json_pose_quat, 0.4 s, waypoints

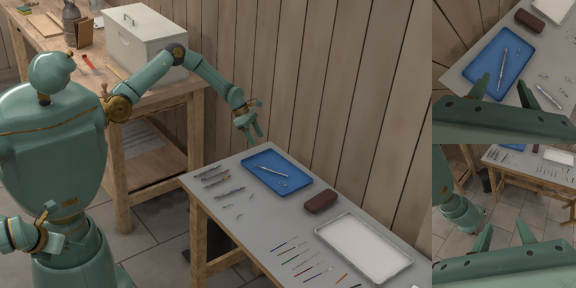R 607 -130 329, -22 64 -74, 84 51 18, 50. L 268 769 148, 52 25 -82, 44 -90 1, 60. Camera 1563 -346 1291, -67 47 -57, 56 83 2
{"right": {"position": [0.607, -0.130, 0.329], "rotation": [0.265, -0.430, -0.826, -0.249], "gripper": 0.050}, "left": {"position": [0.268, 0.769, 0.148], "rotation": [0.066, -0.927, -0.219, -0.296], "gripper": 0.060}}

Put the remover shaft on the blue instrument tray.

{"done": true}
